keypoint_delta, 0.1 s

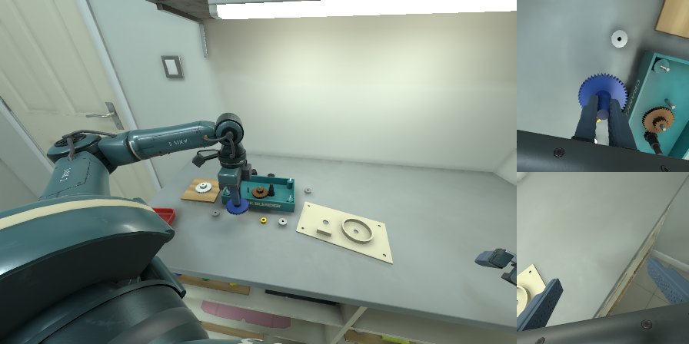R 421 290 114, 57 70 43, 59 1 -81, 110. L -63 345 380, 1 100 1, 15 -1 99, 14. Base. Head 39 34. Camera 443, 0 56 83, 100 0 0

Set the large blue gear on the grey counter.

R500500500 L499537498498500484502500512 B500500500 E499500
